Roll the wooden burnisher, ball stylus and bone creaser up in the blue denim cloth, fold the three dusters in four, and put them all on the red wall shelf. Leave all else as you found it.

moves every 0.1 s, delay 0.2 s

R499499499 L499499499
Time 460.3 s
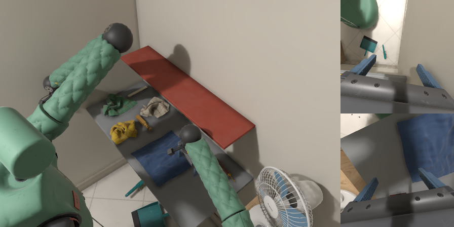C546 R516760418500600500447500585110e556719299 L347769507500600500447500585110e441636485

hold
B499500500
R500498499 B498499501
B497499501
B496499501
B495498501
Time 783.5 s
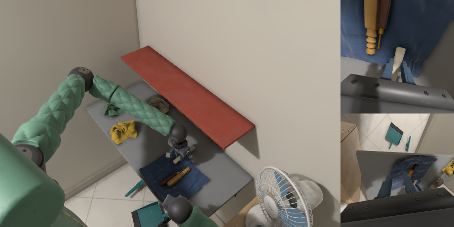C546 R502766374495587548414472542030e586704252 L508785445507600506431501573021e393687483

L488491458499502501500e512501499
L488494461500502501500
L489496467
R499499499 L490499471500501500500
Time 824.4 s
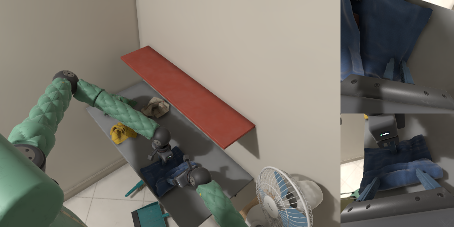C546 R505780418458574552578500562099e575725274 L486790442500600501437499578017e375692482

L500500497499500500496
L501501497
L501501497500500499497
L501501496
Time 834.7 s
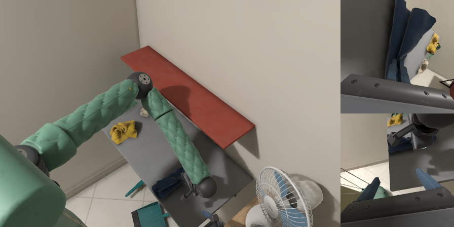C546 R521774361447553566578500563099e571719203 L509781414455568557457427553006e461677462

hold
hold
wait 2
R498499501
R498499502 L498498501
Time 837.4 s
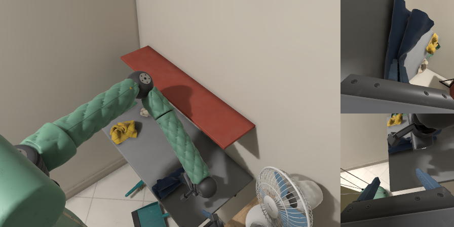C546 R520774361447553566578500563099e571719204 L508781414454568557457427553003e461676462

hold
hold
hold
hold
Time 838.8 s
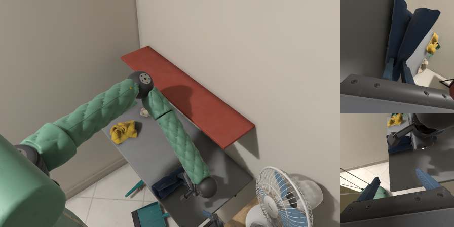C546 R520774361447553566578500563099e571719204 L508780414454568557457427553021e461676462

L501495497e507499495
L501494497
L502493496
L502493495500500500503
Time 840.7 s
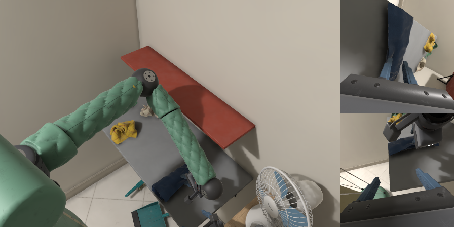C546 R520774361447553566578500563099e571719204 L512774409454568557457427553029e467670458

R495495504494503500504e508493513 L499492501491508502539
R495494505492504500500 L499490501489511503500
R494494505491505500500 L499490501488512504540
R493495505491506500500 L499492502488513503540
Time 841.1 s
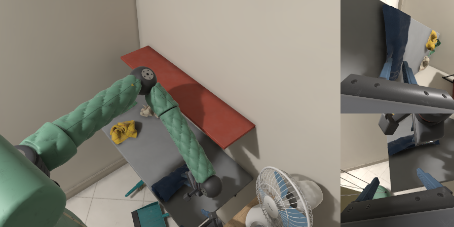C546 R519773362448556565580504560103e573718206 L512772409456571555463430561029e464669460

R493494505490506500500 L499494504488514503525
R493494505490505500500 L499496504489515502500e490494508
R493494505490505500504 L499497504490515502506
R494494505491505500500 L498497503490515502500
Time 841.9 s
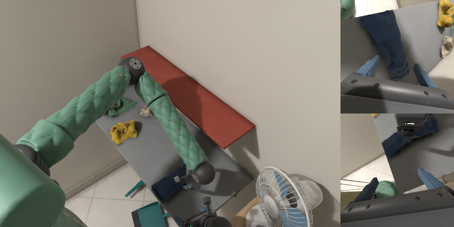C546 R515770366457572555588518545108e578714218 L512769411471585545499453588093e452663468

R493497506492507500500 L498497503490515501506
R493498506492508500500 L498497503490516501500e485498507
R492499507493508499500 L498497503490516502503
R492499507493508499500 L499497503492516502500
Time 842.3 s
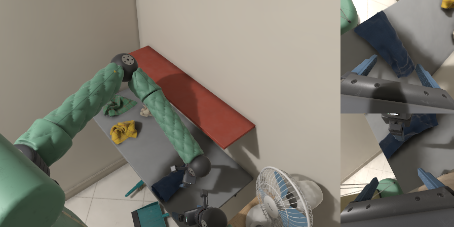C546 R513768369462578549591523534108e580714225 L512768413477590537521468592105e444661472

R492498507493508500500 L501497505493516501500
R493498507493508500500e503500522 L501500505495517500500
R493498507493508500500 L502500506496518500500
R493498506493508499500 L502500505497518499500
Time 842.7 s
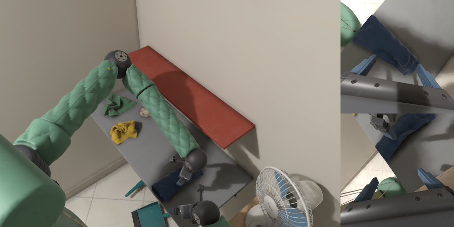C546 R510768371468583545595526520108e580717233 L512767414483594530543479588108e438660474

R493499506493508500500 L502500505497518499500e494498502
R493498506494508500500 L502500505497518499500e494497502
R493498506494508500500 L503500505497518500500
R493498505493508500500 L503500505497518500500
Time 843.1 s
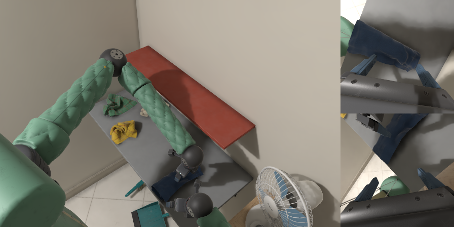C546 R507768374473588540596527506108e581717242 L513768417492596528564483575108e434659476

R493498506493508500500 L503500505497518499500
R493498506493508499500 L502500505497518499500
R493498506493508499500 L502500505497518499500
R493498506493508500500 L503500504497519499500e493498502
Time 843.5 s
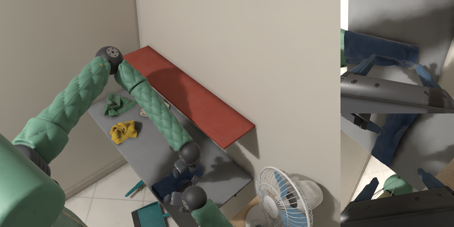C546 R505768377477591534596527492108e581718250 L515768419499597525582486556108e429657478

R493498506493508500500 L503500504497518499500
R493498505493508500500 L503500504497518500500
R493498505493508500500 L503500504498518500500
R493500506494509499500 L504500504499518500500
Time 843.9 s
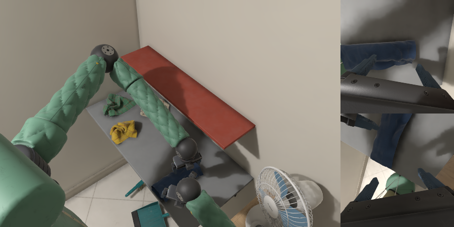C546 R502767380481595527594525478108e580719260 L516769422507598520594487533108e425656479

R492501507495509499500 L504501504501518500500
R491501508495509499500 L506501505503518500500e506498498
R491502508495509498500e495501524 L507501505504518501500e509496497
R491502509496509498500 L507501505504518501500
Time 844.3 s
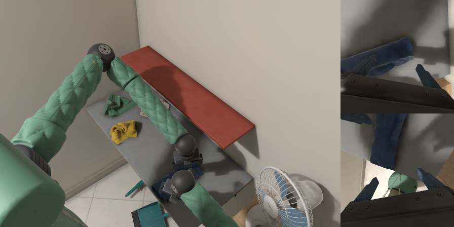C546 R499768383485597520591522464108e579720269 L517770424511598516599488507108e422656480

R491502510496509498500 L506502504504518501500e503508500
R490503509496509498500 L506502504504517501500e500516501
R491503509495510498500 L506501505504517501500
R491503510495510498500 L507501505504518500500
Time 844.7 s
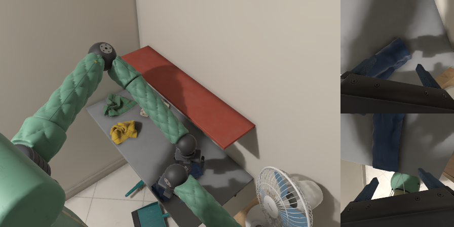C546 R495769387490598515586517451108e576721279 L520771427514597518597489480108e423655479

R490502510496509498500 L507501504504518500500
R490503509496509498500 L507502504504518501500
R490502508496510498500 L507501504504518501500
R491502509496510498500 L507501504504518501500e504507499
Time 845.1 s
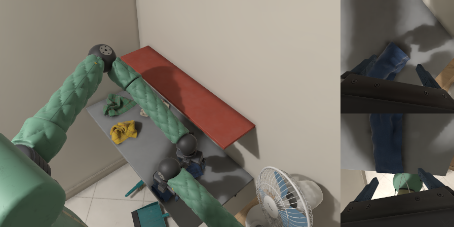C546 R492771392494599510578510439108e572724289 L523773429518596520589492456108e423656480

R491503509496509498500 L506501505504518501500e497515502
R491502509496508498500 L506502504504517500500
R492502507497507498500 L505501503504514500500
R494501504498505499500 L504500501503510500500
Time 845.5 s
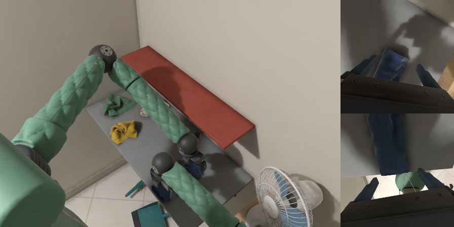C546 R488772396498600504569504428108e568726297 L526774432521596520575497433108e423658480

R498500501499503500500 L502499500501506500500
R499498500
hold
R499499499500500499500
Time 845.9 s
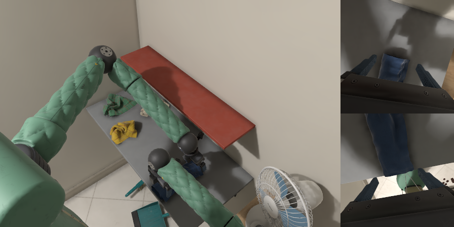C546 R485774399500600500563500423108e565727302 L528775433524595520563500422108e423658480

hold
R499499499500500500500
R500498499
hold
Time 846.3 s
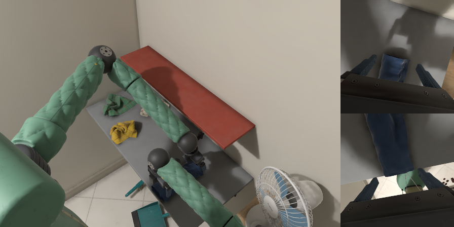C546 R485774399501600500563500422108e565727303 L528775433525595519563500422108e422658480

R501498498 L501498498
R501498497 L501498497
hold
hold
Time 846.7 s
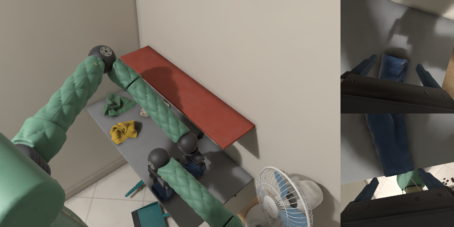C546 R485773399500600500563500422108e565727302 L528775433525595519563499422108e423658480

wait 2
R499500499 L499500498
R499501499500500500491 L499501498500500501500
R498503499 L499502498
R498503500 L499503499500500501500
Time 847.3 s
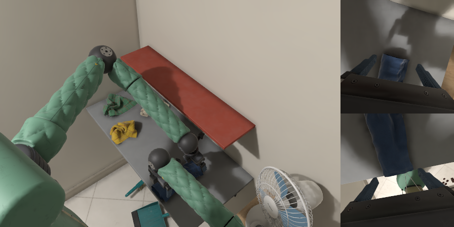C546 R486773399500600500563500422108e565727302 L528775433525595519563499422108e423658480

R497504500500501500492 L498504499
R497504500 L498504499500500501500
R497504500 L498504498
R498504500 L498504498499500501500
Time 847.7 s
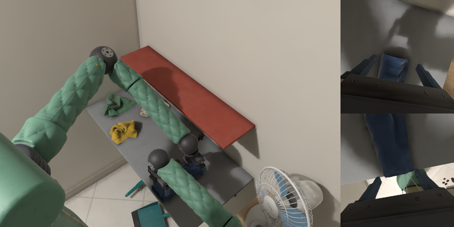C546 R485775399500600500563500422091e565728302 L528777433523595519563500422108e424659480

R498504500 L498504498
R499504500 L499503499500500501500
R499504499 L499504498500500501500
R499505499 L499504498
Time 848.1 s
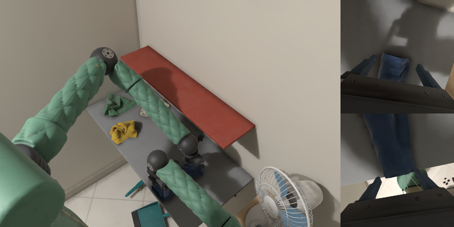C546 R484778399500600500562500422091e564729303 L527779433522596518563500422108e424660480

R499505499 L499504498
R499505499 L499503499500500501500
R499504498 L499503499
R500504498500500500497 L500503498
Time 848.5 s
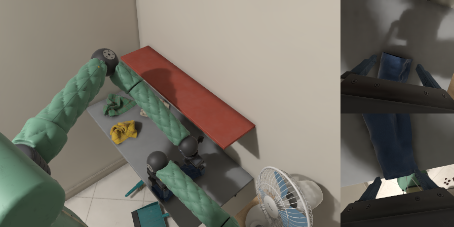C546 R484780400500600500562500422091e563730303 L527781433521596518563501422108e425661479

R500504499500500500497 L500504498499500500500
R500505499 L500504499
R500505499 L499504499
R500505499 L499504499500500501500
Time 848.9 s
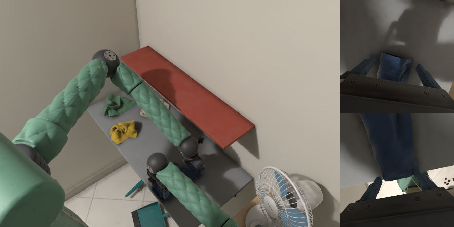C546 R484783400500600500562500422088e563731302 L527783432520596517563501422108e425662479

R500504499 L499504499
R500504499 L500503499
R500504498 L499504498
R499505498 L499504498
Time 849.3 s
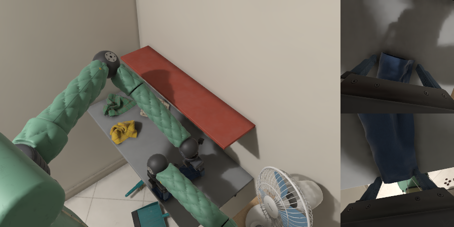C546 R484785400500600500562500422088e562732302 L527785433519597516563501422108e426664479

R499505499 L499503499
R499505499 L500503499500500501500
R500504499 L500503499
R500504499 L500504498
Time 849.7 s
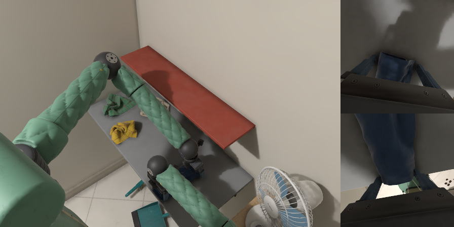C546 R484788400500600500562500422088e562733301 L527788432519597516563501422108e426665479

R500503499 L499502499499500500500
L499500499
L499499499
hold
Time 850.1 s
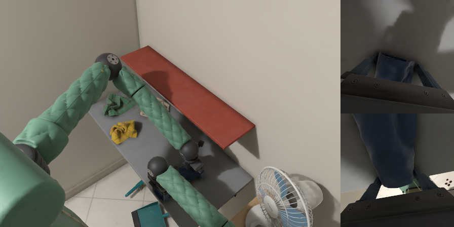C546 R484790400500600500562500422088e561734301 L527790432518597516563501422108e427666479

hold
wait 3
R499499498
hold
R499499499
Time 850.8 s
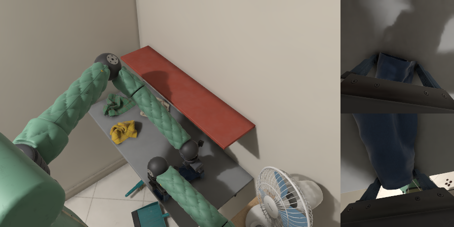C546 R484790400500600500562500422088e561734301 L527790432518597515563500422108e427666479

R499499499
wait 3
R500499499501500500490 L500498499501500500488
R500499499501500500490
R500499499500500500490 L499499499500500500500
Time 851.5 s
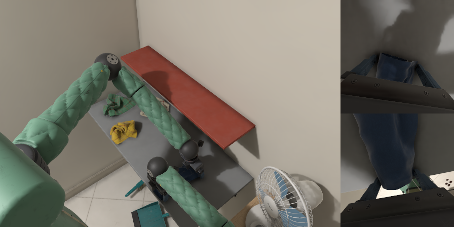C546 R483790400500600500562500422088e561734301 L527790432518597515563500422108e427666479

hold
hold
R499498499500500500492 L499498499500500500491
hold
